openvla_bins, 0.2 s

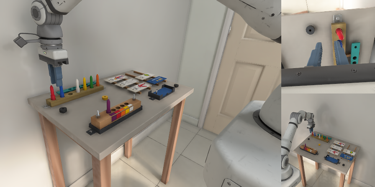R -307 -43 600, -8 91 41, -79 -30 53, 25. Base. Camera 1090, 7 -91 -41

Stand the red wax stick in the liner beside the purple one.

115 126 133 128 128 128 57 128 128 128
